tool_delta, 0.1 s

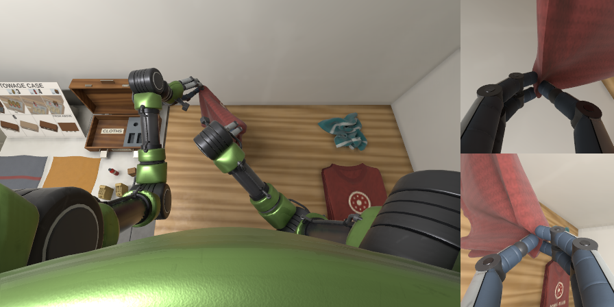R 14 650 351, 45 61 65, 65 -72 22, 0, tips 0 -7 145, 12 6 146, -12 8 147. L -123 650 534, 67 46 59, -42 88 -21, 0, tips 0 9 145, 12 -7 147, -12 -6 147. Base. Head 0 68. Camera 1021, 0 93 37, 100 0 0

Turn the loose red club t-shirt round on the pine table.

R507521518489507486500t500529482i500479489m500476487 L494493500503490493501t500471482i500523487m500525486 B500500500
